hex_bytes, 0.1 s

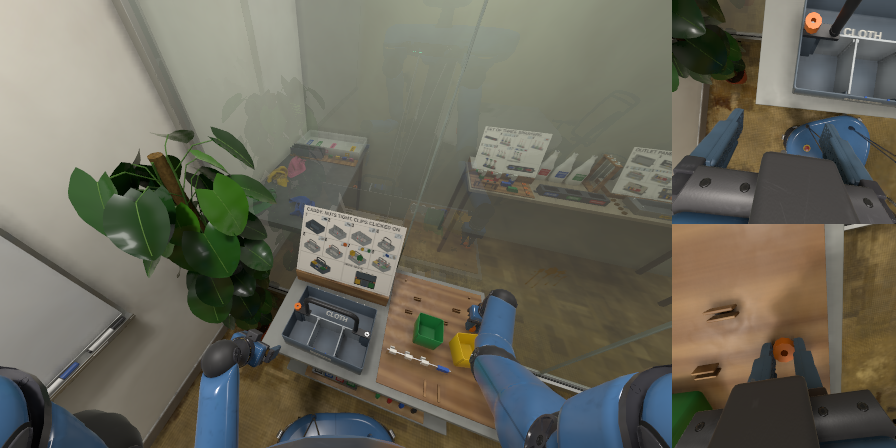R 543 917 342, 0 100 0, 95 0 -32, 25. L -230 756 233, 9 90 42, 92 9 -39, 94. Base. Camera 994, 0 71 71, 100 0 0

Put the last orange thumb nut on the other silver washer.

7FB7E978A800800800FFF800800800800800800000800800800
